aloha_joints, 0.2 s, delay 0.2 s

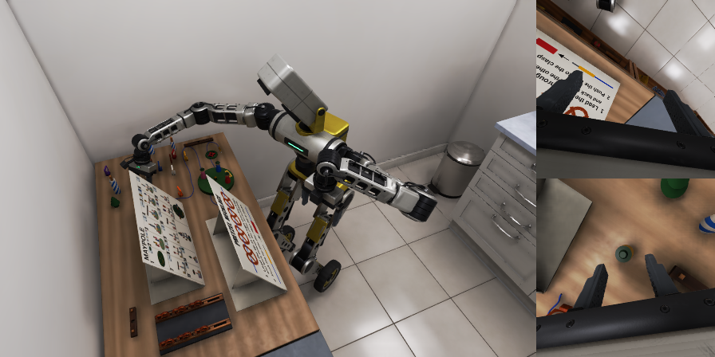R joints 76 64 -78 61 -87 68 -26, 550 -492 65, 32 12 -94, 35 -94 0, 52. L joints 133 65 -93 120 125 -111 61, 299 260 314, 0 0 -100, 0 100 0, 110. Torso joints 339. Base. Camera 889 607 1147, -50 -49 -72, -69 72 -1
[2.319, 1.136, -1.625, 2.091, 2.181, -1.935, 1.064, 1.00, 1.325, 1.109, -1.360, 1.058, -1.512, 1.188, -0.454, 0.47, 0.339, 0.000, 0.000, 0.000]

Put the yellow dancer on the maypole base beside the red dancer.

[2.319, 1.136, -1.625, 2.092, 2.181, -1.935, 1.065, 1.00, 1.249, 1.011, -1.364, 0.925, -1.497, 1.103, -0.509, 0.47, 0.339, 0.000, 0.000, 0.000]
